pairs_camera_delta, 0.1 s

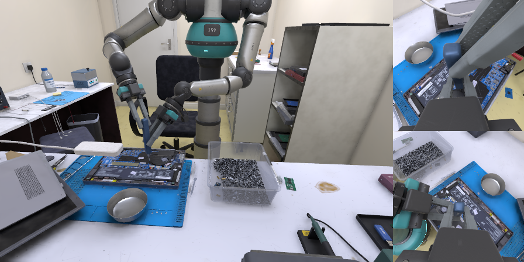R -181 -24 684, 37 93 0, -76 30 -58, 19. L -175 38 715, -55 83 -10, -66 -36 66, 19. Camera 472, 1 -89 -46

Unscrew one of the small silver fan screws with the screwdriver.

R: position x=+0 y=+0 z=+0 rotation rx=+0.1 ry=-0.1 rz=+0.1 grip=-18 | L: position x=+0 y=+1 z=+0 rotation rx=+0.0 ry=+0.1 rz=-0.2 grip=-19
